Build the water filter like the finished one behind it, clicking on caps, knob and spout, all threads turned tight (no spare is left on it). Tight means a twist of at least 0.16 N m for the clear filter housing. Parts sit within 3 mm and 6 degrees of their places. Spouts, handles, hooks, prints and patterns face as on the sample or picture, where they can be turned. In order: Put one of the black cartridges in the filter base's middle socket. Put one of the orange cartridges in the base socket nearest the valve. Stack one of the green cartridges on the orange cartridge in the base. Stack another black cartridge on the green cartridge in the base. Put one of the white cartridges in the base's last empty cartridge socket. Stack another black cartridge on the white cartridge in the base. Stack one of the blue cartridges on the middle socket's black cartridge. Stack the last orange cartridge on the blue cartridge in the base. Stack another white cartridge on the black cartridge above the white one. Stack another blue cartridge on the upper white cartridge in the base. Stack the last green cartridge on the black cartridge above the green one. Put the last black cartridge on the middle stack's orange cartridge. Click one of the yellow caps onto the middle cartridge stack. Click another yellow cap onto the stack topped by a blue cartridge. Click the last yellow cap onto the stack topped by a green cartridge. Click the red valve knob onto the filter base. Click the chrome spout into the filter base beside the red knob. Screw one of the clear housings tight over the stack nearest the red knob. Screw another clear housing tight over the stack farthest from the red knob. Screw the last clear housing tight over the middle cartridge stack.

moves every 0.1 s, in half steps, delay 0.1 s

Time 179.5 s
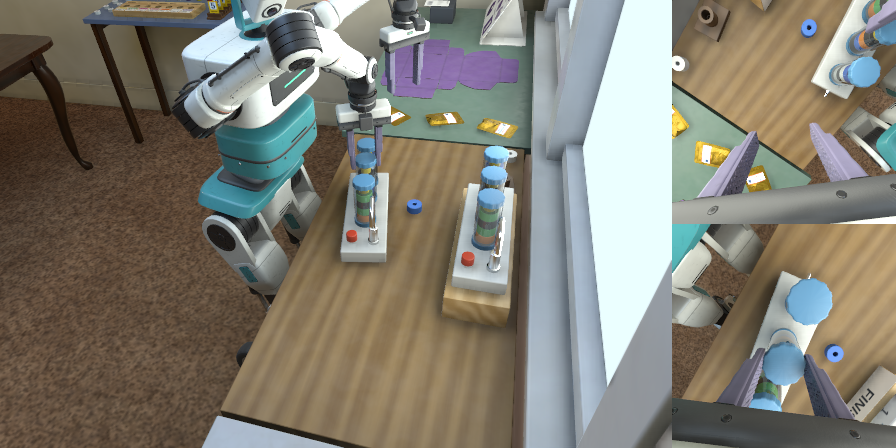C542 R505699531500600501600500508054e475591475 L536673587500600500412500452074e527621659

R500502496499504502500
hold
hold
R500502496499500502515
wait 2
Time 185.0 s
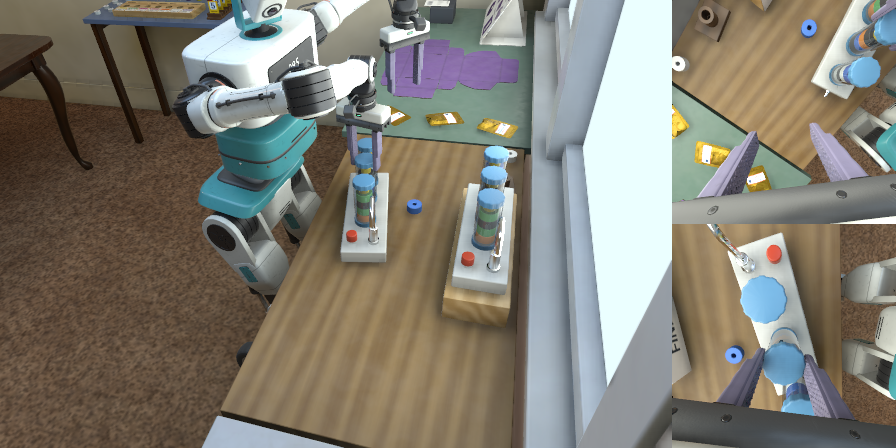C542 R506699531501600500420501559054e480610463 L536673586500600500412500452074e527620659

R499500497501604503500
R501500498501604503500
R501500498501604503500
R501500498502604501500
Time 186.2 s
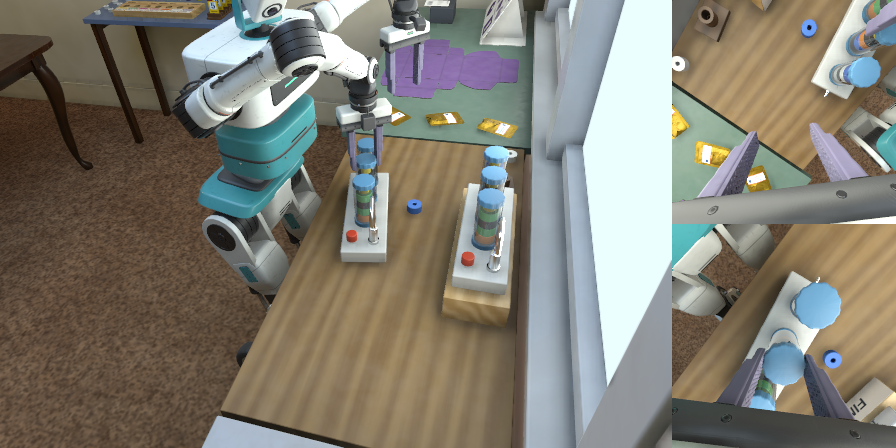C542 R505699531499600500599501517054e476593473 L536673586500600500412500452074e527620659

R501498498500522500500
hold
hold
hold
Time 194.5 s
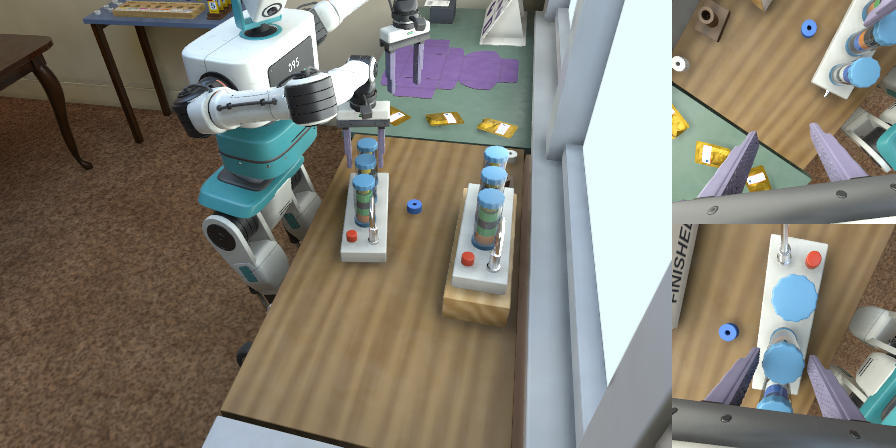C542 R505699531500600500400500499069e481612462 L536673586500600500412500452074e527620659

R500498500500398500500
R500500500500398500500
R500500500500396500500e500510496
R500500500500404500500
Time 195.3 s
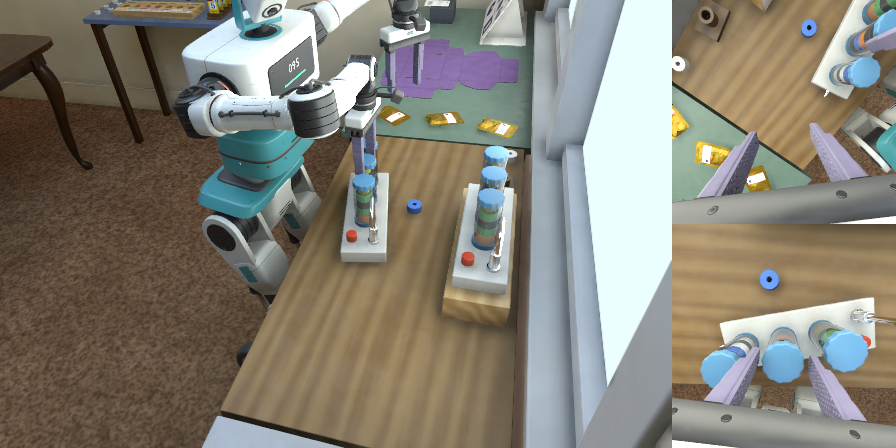C542 R505699531500600500460500409069e481618460 L536673586500600500412500452074e527620659

R500500500500500500460
R500500500500500500460
R500500500500502500460
R499500497500502500490
R499500497500500500490
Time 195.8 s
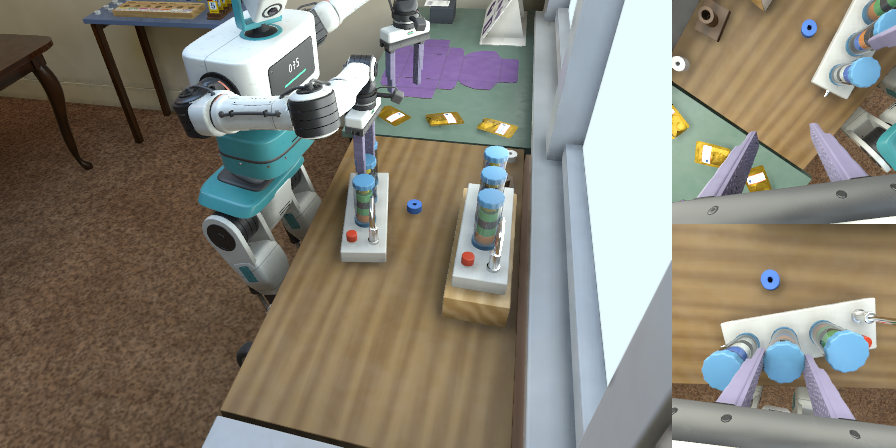C542 R506699531500600500459500409054e481618460 L536673586500600500412500452074e527620659

R499500497500506500490
R499500497500544500500
R499500497500582500500
R499500497500600500500
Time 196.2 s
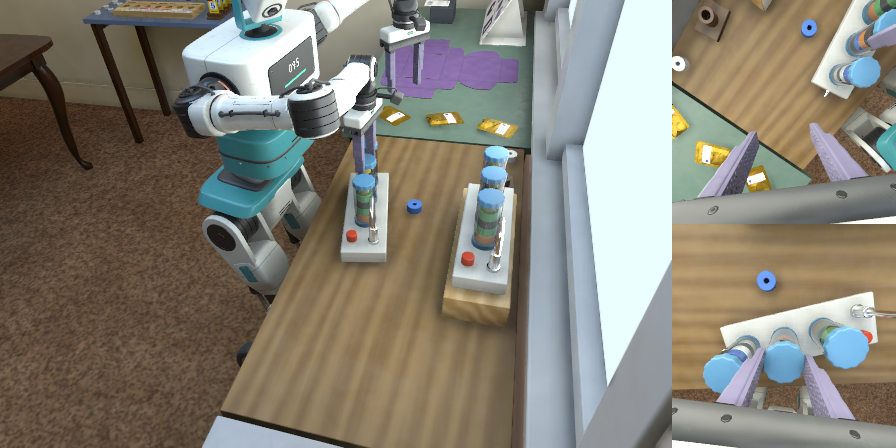C542 R506699531500600500447500415054e481618460 L536673586500600500412500452074e527620659

R499500497499604502500e497478505
R499500497499604502500
R499500497499604502500
R499500497499604502500
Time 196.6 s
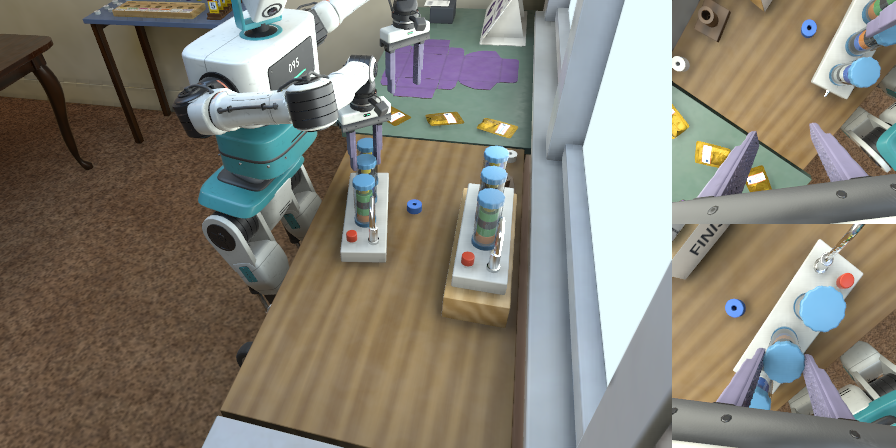C542 R506699531500600500403501475054e481614461 L536673586500600500412500452074e527620659

R499500497499604502500
R499500497499604502500
R499500497499604502500e497476510
R499500497501604503500
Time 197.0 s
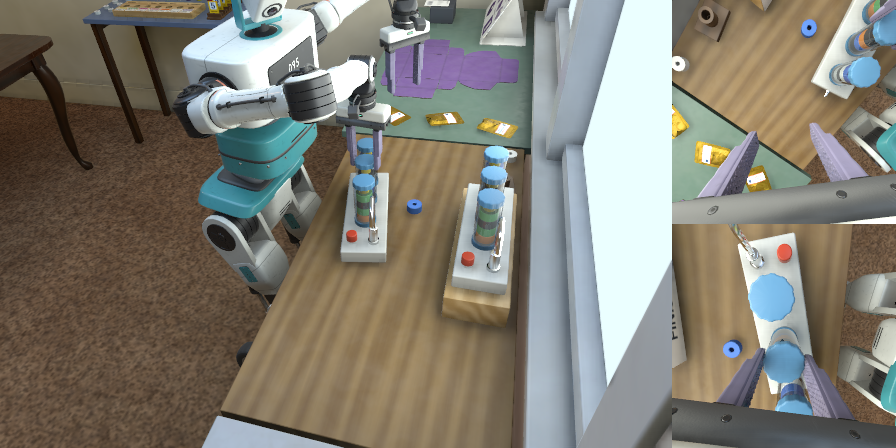C542 R506699531501600500413501550054e480611463 L536673586500600500412500452074e527620659

R499500497501606503500
R499500497501606503500
R499500497501604503500e494474511
R499500497502604501500
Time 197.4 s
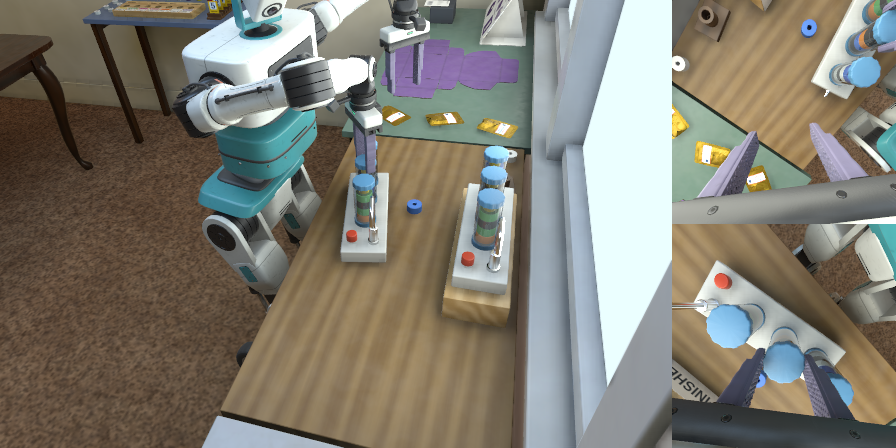C542 R506699531501600499474501597054e480606465 L536673587500600500412500452074e527620659

R499500497502604501500
R501500498502604501500
R501500498502604501500
R501500498502606501500
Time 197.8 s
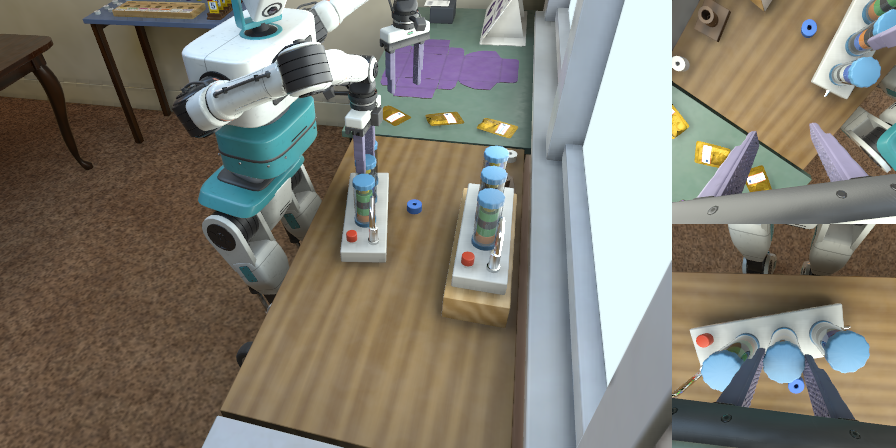C542 R505699531500600499549501587054e479600468 L536673586500600500412500452074e527620659

R501500498500606500500e487466520
R501500498500604500500
R501500498498596499515
R501500498498560499500
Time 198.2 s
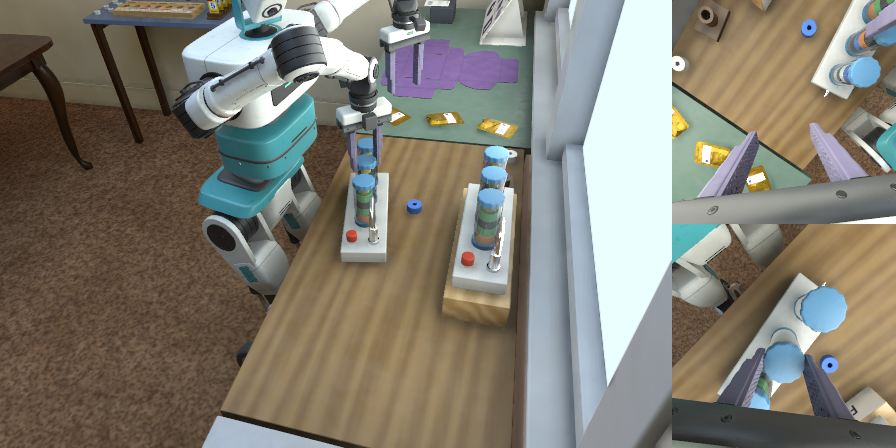C542 R505699531499600501596500527054e476594472 L536673586500600500412500452074e527621659

hold
hold
R501500498500500500500
hold
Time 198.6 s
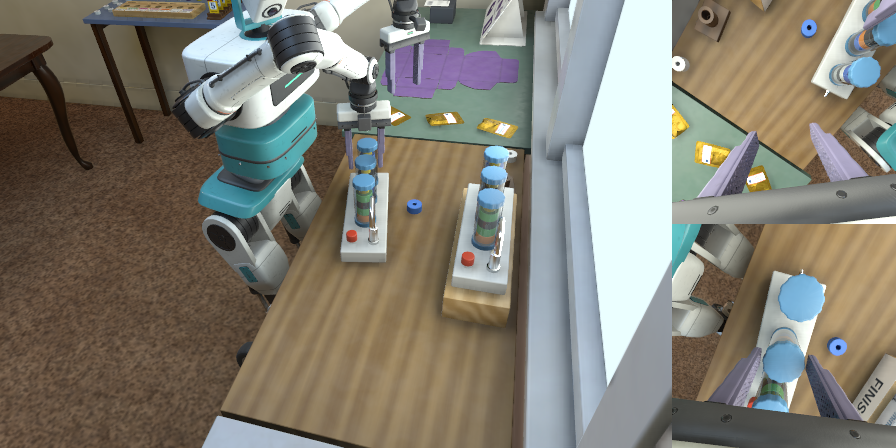C542 R506699531500600500600500500069e476592474 L536673586500600500412500452074e527621659

hold
hold
R499500502500456500500
R497500501500414500500
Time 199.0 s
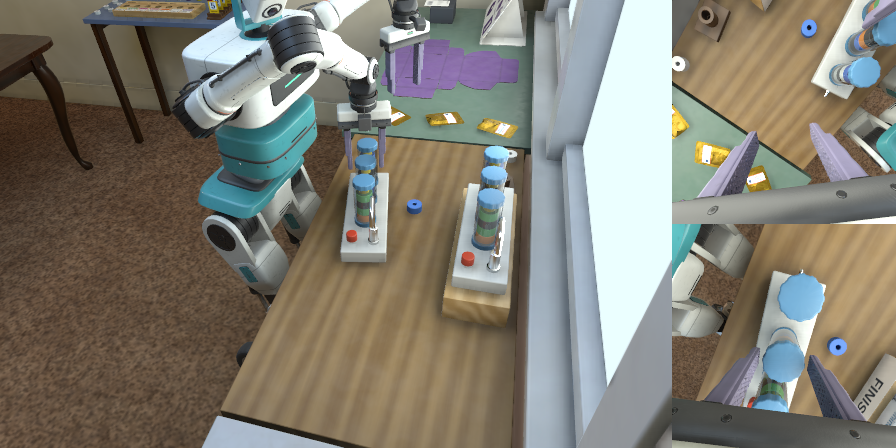C542 R506699531500600500600500505069e476592474 L536673586500600500412500452074e527621659

R500500500501400498500
R501500498501398498500
R500498500498396499500
R500498500498396499500
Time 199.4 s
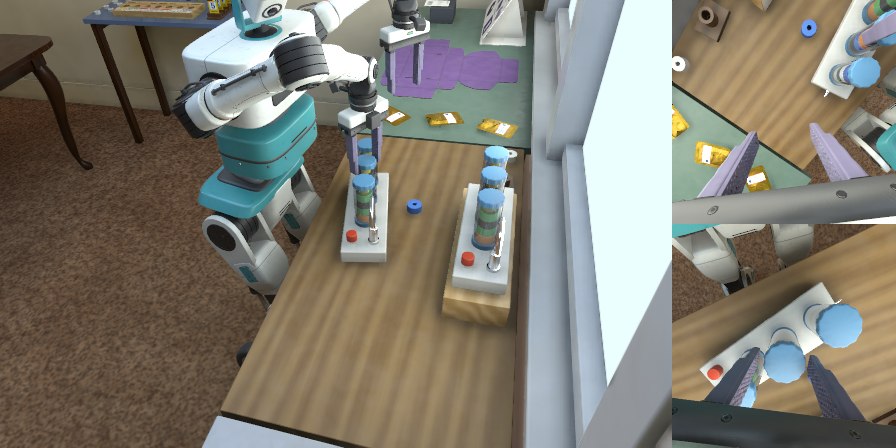C542 R505699531500600500569500572069e477598469 L536673586500600500412500452074e527621659

R500500500500398500500
R500500500500398500500
R501500498501398498500e504520488
R500500500500398500500
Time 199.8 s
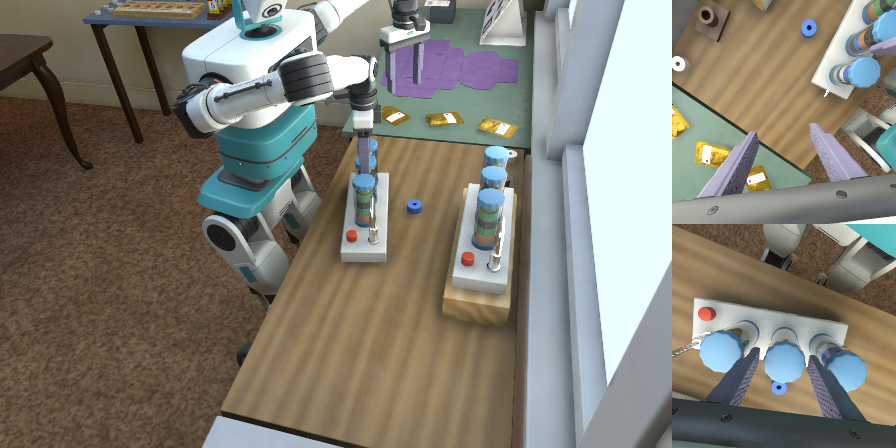C542 R505699531500600500498500600069e479604466 L536673586500600500412500452074e527621659

R500500500500398500500
R500502500500398500500
R500500500500396500500
R500500500500396500500e502516492
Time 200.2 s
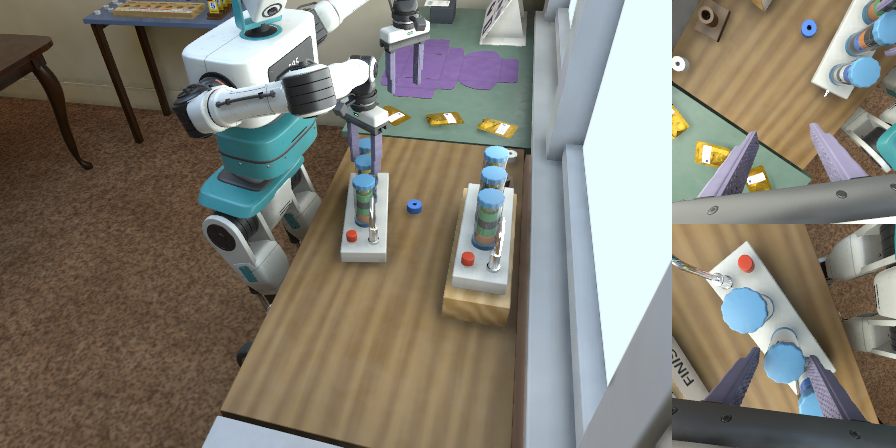C542 R505699531500600500428500570069e480609463 L536673586500600500412500452074e527620659

R500500500500398500500
R500500500500398500500
R500500500500398500500
R500498500500398500500
